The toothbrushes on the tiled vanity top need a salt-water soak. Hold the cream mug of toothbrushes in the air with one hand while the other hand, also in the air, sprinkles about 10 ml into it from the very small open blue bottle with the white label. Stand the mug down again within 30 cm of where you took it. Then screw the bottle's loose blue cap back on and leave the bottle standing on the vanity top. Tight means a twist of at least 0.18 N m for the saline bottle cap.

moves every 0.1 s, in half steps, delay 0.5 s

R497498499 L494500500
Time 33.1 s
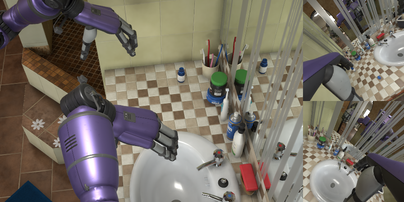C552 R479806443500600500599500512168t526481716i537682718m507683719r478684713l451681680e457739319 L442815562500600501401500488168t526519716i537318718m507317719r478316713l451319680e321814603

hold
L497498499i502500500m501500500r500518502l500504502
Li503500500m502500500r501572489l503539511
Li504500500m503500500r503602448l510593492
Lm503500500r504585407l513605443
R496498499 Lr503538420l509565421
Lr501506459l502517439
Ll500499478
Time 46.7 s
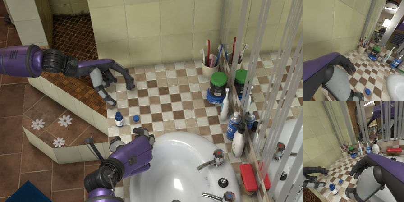C552 R461864492476563574595500531054t527542718i541622719m511622719r482570616l463568605e449826304 L452877562558567454446490416100t526482717i542355719m511355719r482430615l463431604e263841576

R481518544e488510544 L574500530505472490500
R483522544e486514545 L579502526506472487500
R481524544e482518546 L587504525506470485500
R482528546e480520547 L594506527505468484500
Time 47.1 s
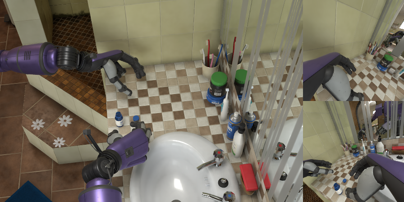C552 R458868502476563574595500531054t527542718i541622719m511622719r482570616l463568605e447829315 L466874574565568468465490407100t526482717i542355719m511355719r482430615l463432604e282846581

R483526544e480518545 L600504525507468483500
R484526539e482516540 L600506525507468483500
R486518528e485512531 L592502521505468484500
R491512516 L582502518504472486500
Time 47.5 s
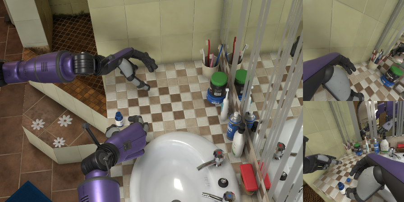C552 R455872512476563574595500531054t527542718i541622719m511622719r482570616l463568605e445832325 L484874582574565484484494402100t526482717i542355719m511355719r482430615l463432604e302859574

R494504508 L561498513504478488500
L538498506504486492500
L516498503502492495500
hold
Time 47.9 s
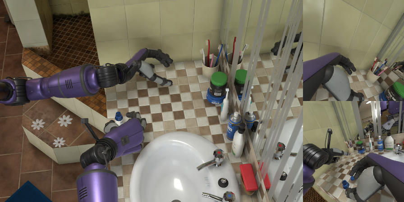C552 R452878522476563574595500531054t527542718i541622719m511622719r482570616l463568605e441835334 L506875589582557504506499400100t526482717i542355719m511355719r482430615l463432604e327872559

hold
L499496498
hold
R495506504
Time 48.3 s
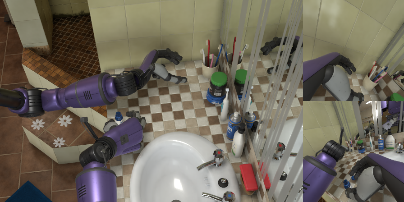C552 R452879523477563574595500530054t527542718i541622719m511622719r482570616l463568605e440837337 L518876593584552517520500402100t526482717i542355719m511355719r482430615l463432604e345877547

R491514510
R489524518
R489530523
R489534523e483512525
R488532521e485510524
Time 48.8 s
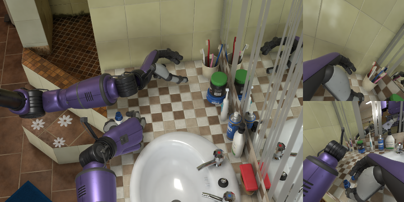C552 R452879523477563574595500530054t527542718i541622719m511622719r482570616l463568605e440837337 L519875593584551518520500402100t526482717i542355719m511355719r482430615l463432604e346877546

R491524518 Le520494502
R491516511
R498506505
R498500501
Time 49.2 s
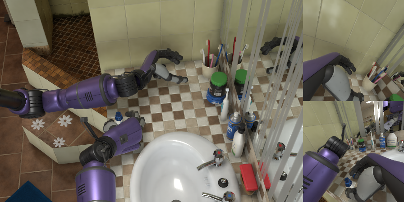C552 R450884527476563574595500531054t527542718i541622719m511622719r482570616l463568605e437839341 L518875593584551518520500402100t526482717i542355719m511355719r482430615l463432604e346877546

hold
R496498499
hold
hold
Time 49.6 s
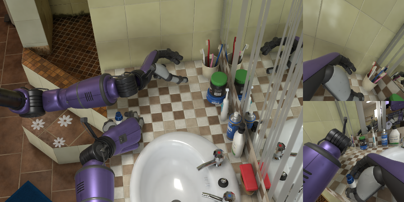C552 R449890531476563574595500531054t527542718i541622719m511622719r482570616l463568605e434842345 L518876593584551518521500402100t526482717i542355719m511355719r482430615l463432604e346877546

Rt500505500i500495500m500495500 Lt500498500i500501500
Lt500495500i500502500m500502500r500500498l500500498
Rt500505500i500495500m500495500 Lt500499500i500501500m499500500r500500501l501500500
Rt500504500i500495500m500495500 Lt500496500i500502500m500502500r500500499l500500499
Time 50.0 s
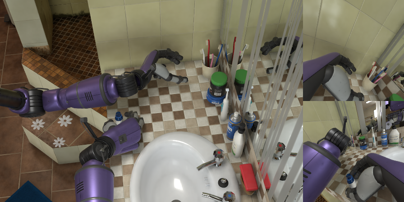C552 R449891531477563574595500530054t527542718i541622719m511622719r482570616l463568605e433842345 L518875593584551518520500402100t526482717i542355719m511355719r482430615l463432604e346877547

Rt499504500i500495500m500495500 Lt500501500i500501500r500500501l500500501
Rt499504500i500495500m500495500
Rt500504500i500495500m500495500
Rt500504500i500495500m500495500
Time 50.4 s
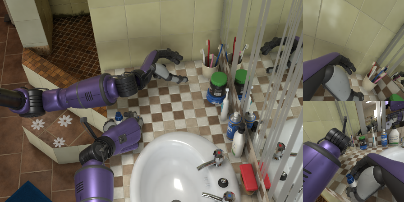C552 R449891531477563574595500530045t527546718i541617719m511618719r482570616l463568605e433842345 L518875593584551518520500402096t526479717i542356719m511356719r483430614l463432603e346877547

Rt500504500i500495500m500495500
Rt500501500i500499500m500499500
Rt501508498i499497499m500497498r500500498l501500498
Rt501514496i499495498m500494497r500500495l501501495
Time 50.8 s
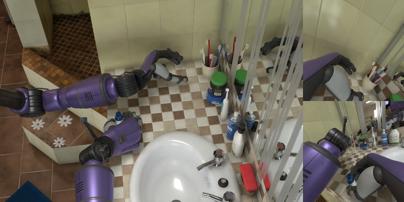C552 R449891531477563574595500530035t526551718i541611719m511612719r482570616l463568605e433842345 L518875593584551518520500402096t526479717i542357719m511357719r483430615l462432604e346877547

R497496499t501518495i499493497m500492496r500500495
R497488499t501516496r500500495l501501496
R497472497t501516496i499492498m499491497r500501495l501501496
R499448492500498500500r500501495l501501496
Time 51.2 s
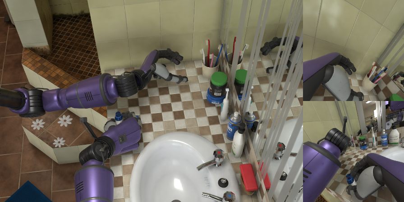C552 R449890531477563574595500530031t526552718i542608720m511609720r482570616l463568605e433842345 L518875593584551518520500402096t526479717i542357719m511357719r483430615l462432604e346877547

R509430484r500501495l501501496e534454488
R524430473r500501495l500501496e543444477 L497498499
R544440462e545444465
R563452451r499501495l500501496e546446450
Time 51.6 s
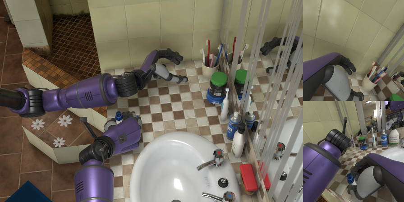C552 R449889531477563574595500530028t526554717i541608719m511609719r483570609l463570599e434842345 L519876593584551518520500402096t526479717i542357719m511357719r483430615l462432604e346877547

R578458444500496500500e548442441
R583462440500494500500r499502497l500501497e544440438
R582462438e539442440
R582464438r500503499l500501499e536440443
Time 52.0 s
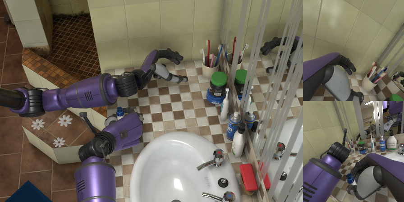C552 R453876527477563574596500529028t526554717i542607719m511608719r483571603l462571593e439836341 L518875593584551518520500402096t526479717i542357719m511357719r483430615l462432604e346876547

R580466439500498500500e533438448
R583470440500498500500e528438452
R585472439
R584474437498498501500
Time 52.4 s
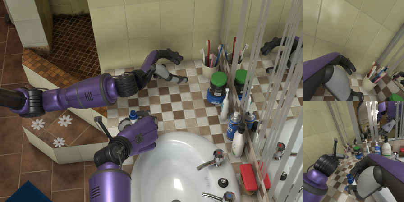C552 R469867515476563574595499532028t526554717i542607719m511608719r482573599l462573590e447826329 L519876593584551518520500402096t526479717i542357719m511357719r483430615l462432604e346877547

R584478435
R584480437e519430468
R582486438499498498500 L500498500
R582488436 L505500502500496500500
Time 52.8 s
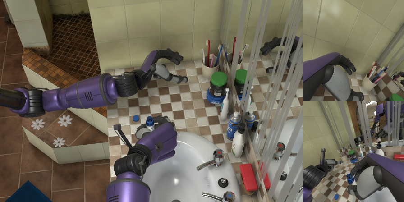C552 R487861501474563574594500533028t526554717i541607719m511608719r483575598l461573589e454814316 L519876593584551518520500402096t526479717i542357719m511357719r483430615l462432604e346877547

R578488437498500501500 L516504505500492500500
R573488441 L534508507500486500500
R560486454497500499500 L546512510499482498500
R540492469 L553512512499478498500e606480453
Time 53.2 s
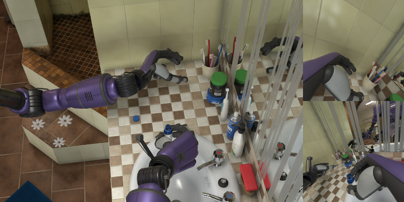C552 R505856488473562573594500535028t526554717i542607719m511608719r483575598l461573589e458801306 L519876593584551518520500402096t526479717i542357719m511357719r483430615l462432604e346877547

R519494483 L552512510500478500500
L546508510500480500500
R493498498 L536508507500484500500
R492498501 L524504502500490500500
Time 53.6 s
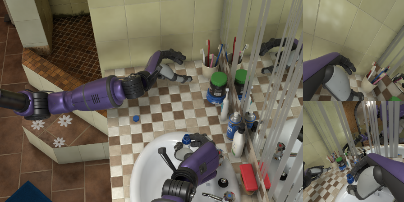C552 R521854476471562573593501536028t526554717i542607719m511608719r483575598l461573589e460789299 L523877594583551522525500403096t526479717i542357719m511357719r483430615l462432604e353877543

L513500500500494500500
hold
L498498501
hold
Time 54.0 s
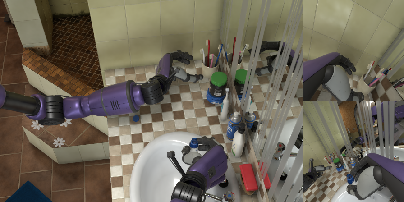C552 R527853471471562573593501537028t526554717i542607719m511608719r483575598l461573589e460787298 L535880598579550536541500409096t526479717i542357719m511357719r483430615l462432604e371873534

hold
L508500504t500499500i500501500m500501500
L518504511
L529508516
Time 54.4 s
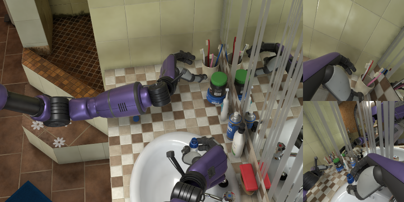C552 R527853471471563572593500536028t526554717i542607719m511608719r483575598l461573589e460786298 L538881599577550539545501411096t526479717i542357719m511357719r483430615l462432604e378871530

L534510518
L534508520
L534506520e555458500
L530506519e552458499
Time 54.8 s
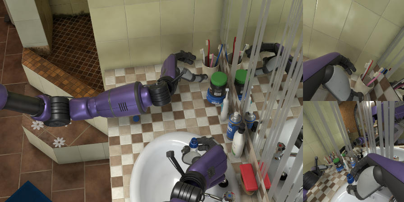C552 R527853472471563572593500536028t526554717i542607719m511608719r483575598l461573589e460786298 L539881599577550539545500411095t526479717i542358719m511357719r483430615l462432604e378871530

L525506517e551460493
L516504509497502499500
L510498505
hold
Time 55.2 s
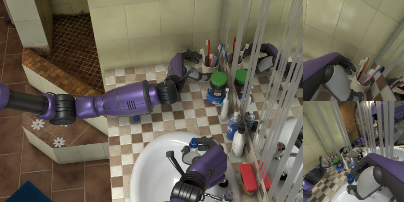C552 R527853471471563573593500536028t526554717i542607719m511608719r483575598l461573589e460786298 L547884603577550539545500411094t526479717i542358719m511358719r483430615l462432604e385866530

hold
hold
hold
hold
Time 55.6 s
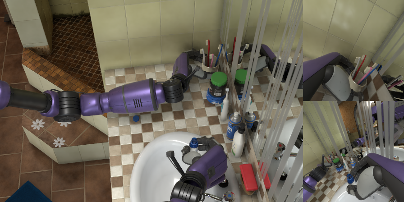C552 R528853471471563572593500536028t526554717i542607719m511608719r483575598l461573589e460786298 L553886606578550538545500410094t526478717i542358719m511358719r483430615l462432604e391861530

Lt500496500i500504500m500504500
Lt500495500i500505500m500505500
Lt500495500i500505500m500505500
Lt500496500i500505500m500505500
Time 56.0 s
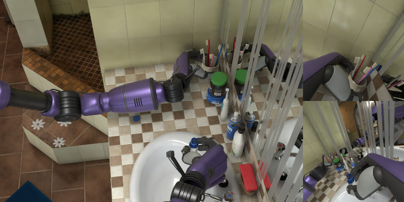C552 R527853472471563572593500536028t526554717i542607719m511608719r483575598l461573589e460786298 L554886607578550538544499410094t526478717i542358719m511358719r483430615l462432604e391861530

Lt500496500i500505500m500505500
Lt500496500i500505500m500505500
Lt500496500i500505500m500505500
Lt500496500i500499500m500505500
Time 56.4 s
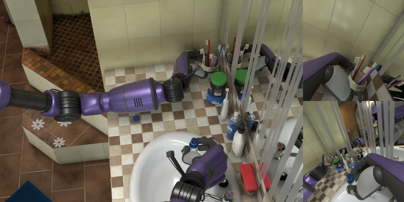C552 R527853472471563572593501536028t526554717i542607719m511608719r483575598l461573589e460786298 L554886607578550538544499410087t526475717i542362719m511362719r483430615l462432604e391861530

Lt500501500m500505500
Lt499500500i500501500m500499500
Lt500496500i500504500m500501500r500499498l501500498
Lt500493500r500500495l501499495
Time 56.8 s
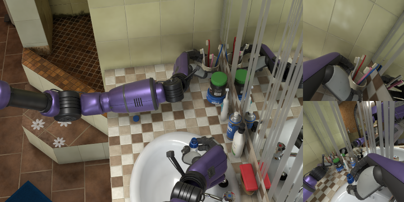C552 R527853472471563572593501536028t526554717i542607719m511608719r483575598l461573589e460786298 L554886607578550538544499410076t527470717i542368719m511368719r483430615l462432604e391861530

Lr500500495
Lt500494499i499504499m500504499r500500495l501499496
Lr500499495l501499496
Lr500499495l501499496
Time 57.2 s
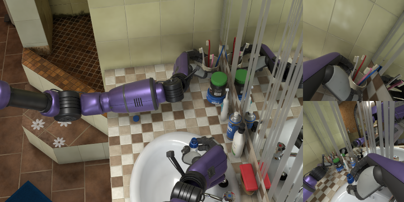C552 R527853472471563572593501536028t526554717i542607719m511608719r483575598l461573589e460786298 L554886607578550538544499410075t526470718i542368719m511371719r483430615l462432604e391861530

Li500504500r500499495l501499496
Lr500499495l500499496
hold
Lt500489499i499506499m500505499r499498498l500499498
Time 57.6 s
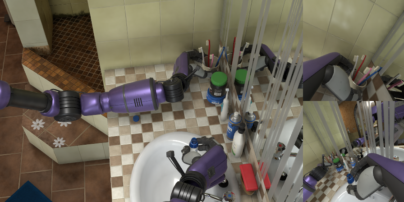C552 R527853472471563572593501536028t526554717i542607719m511608719r483575598l461573589e460786298 L554886607578550538544499410072t526468718i541369719m511371719r483430609l463431599e391861530

Lt501483498i499509499m500508498r499497498
Lt501481497i499510499m499509498r499498498l500499498
Lt501481497r500498497l500499498
Ll500499498
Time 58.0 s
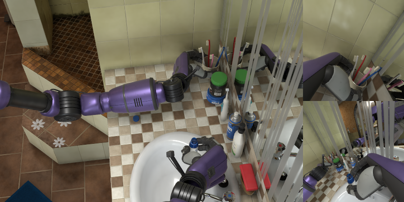C552 R527853472471563572593501536028t526554717i542607719m511608719r483575598l461573589e460786298 L554886607578550538544499410072t526469718i542370719m511371719r483429603l463429593e391861530

hold
Lr499499499
hold
hold
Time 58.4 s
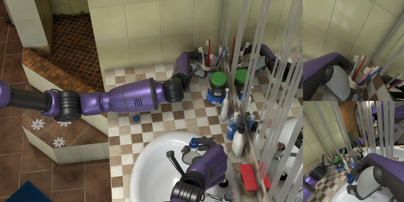C552 R527853472471563572593501536028t526554717i542607719m511608719r483575598l461573589e460786298 L554886607578550538544499410070t526468718i541370720m511372719r482426600l462428591e391861530

L496494499
L494490500
L493488498
L492486496
L490484495499500498500
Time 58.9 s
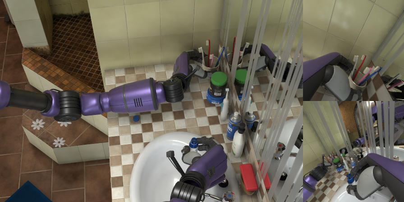C552 R527853472471563572593501536028t526554717i542607719m511608719r483575598l461573589e460786298 L554886607578550538544499410070t526467717i541370720m511372719r482425599l461427590e391861530

L487482494
L483482493
L483480493501500497500
L480478492
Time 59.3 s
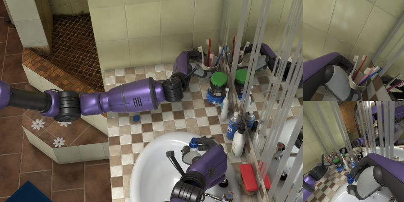C552 R527853472471563572593501537028t526554717i542607719m511608719r483575598l461573589e460786298 L553885607578550538544499410070t526467717i541370720m511372719r482425599l461427590e391861530

L480478490
L477480489
L475480489
L475480489
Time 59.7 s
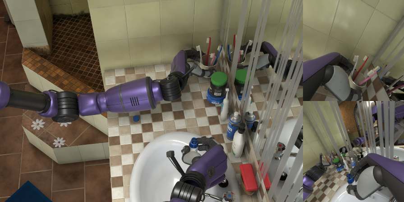C552 R527853472471563572593501537028t526554717i542607719m511608719r483575598l461573589e460786298 L550881605578549538544499410070t526467717i541370720m511372719r482425598l461427590e388863531

L478482491
L480484490e510494499
L482486491e511494501
L485488493
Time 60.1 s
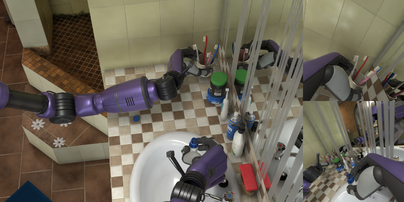C552 R527853472471563572593501537028t526554717i542607719m511608719r483575598l461573589e460786298 L546877603579549538544499410070t526467717i541370720m511372719r482425598l461427590e385866531

L487490494
L490490497
L490492497
L493494498
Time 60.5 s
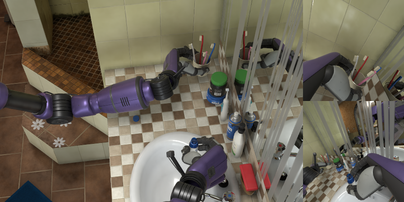C552 R527853472471563572593501537028t526554717i542607719m511608719r483575598l461573589e460786298 L541874601579549538544499410070t526467717i541370720m511372719r482425598l461427590e381868532

hold
hold
hold
hold
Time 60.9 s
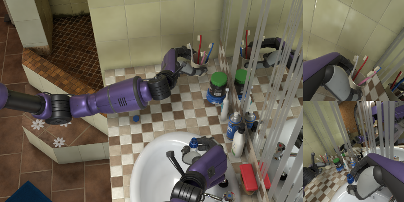C552 R527853472471563572593501537028t526554717i542607719m511608719r483575598l461573589e460786298 L539872600579549538544499410070t526467717i541370720m511372719r482425598l461427590e379869532

hold
L495496498
L494496496
L494496494499502498500
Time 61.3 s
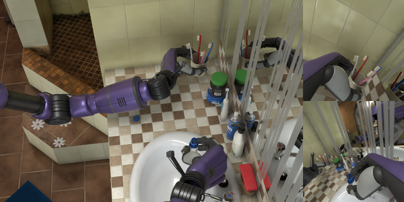C552 R527854472471563572593501536028t526554717i542607719m511608719r483575598l461573589e460786298 L539872600579549538544499410070t526467717i541370720m511372719r482425598l461427590e379869532

L493494492499504498500
L490494491500506500500
L487494487500506500500
L487494486500506500500
